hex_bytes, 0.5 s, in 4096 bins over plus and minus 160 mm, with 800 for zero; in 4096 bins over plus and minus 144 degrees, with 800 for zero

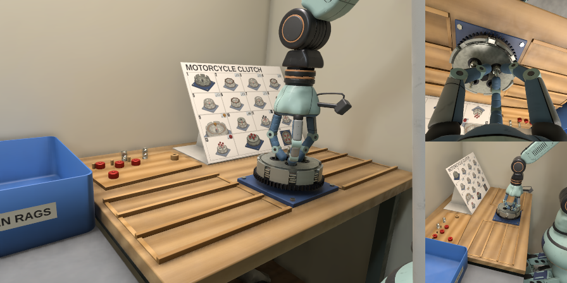R 173 179 615, 0 100 0, -93 0 -38, 20, tips 0 -18 146, 16 9 146, -15 9 146. Base. Camera 258, 1 24 97, 100 -4 0

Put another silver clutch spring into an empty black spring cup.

6F995E6CA8008007CDD338007E980081E80D8017E480A805800800800
